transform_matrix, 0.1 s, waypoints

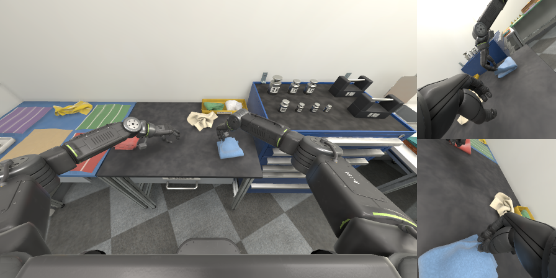R 621 -74 860, -10 -9 -99, 74 66 -14, 0, tips 12 30 106, 21 41 105, 7 44 107, -8 36 47, -18 35 43. L 568 171 913, 13 -28 -95, -40 87 -31, 22, tips 13 -22 104, 20 -57 105, 5 -57 105, -8 -34 55, -18 -33 50. Base. Head 0 50. Camera 132 1 1446, 64 0 -77, 0 -100 0
right matrix: -0.665 0.739 -0.102 0.621 0.746 0.660 -0.089 -0.074 0.002 -0.135 -0.991 0.860; gripper: 0.000; thumb: 0.012 0.030 0.106; index: 0.021 0.041 0.105; middle: 0.007 0.044 0.107; ring: -0.008 0.036 0.047; little: -0.018 0.035 0.043
left matrix: -0.910 -0.395 0.128 0.568 -0.416 0.866 -0.277 0.171 -0.001 -0.305 -0.952 0.913; gripper: 0.022; thumb: 0.013 -0.022 0.104; index: 0.020 -0.057 0.105; middle: 0.005 -0.057 0.105; ring: -0.008 -0.034 0.055; little: -0.018 -0.033 0.050
base: 0.000 0.000 0.000
head: -0.001 0.874

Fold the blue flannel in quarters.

right matrix: -0.666 0.739 -0.102 0.622 0.746 0.660 -0.089 -0.073 0.002 -0.136 -0.991 0.859; thumb: 0.014 0.050 0.099; index: 0.017 0.032 0.101; middle: 0.005 0.035 0.102; little: -0.018 0.034 0.043
left matrix: -0.906 -0.403 0.131 0.568 -0.423 0.863 -0.275 0.171 -0.002 -0.305 -0.952 0.913; thumb: 0.013 -0.021 0.104; index: 0.020 -0.058 0.105; middle: 0.005 -0.058 0.105; little: -0.018 -0.033 0.049
head: 0.001 0.874
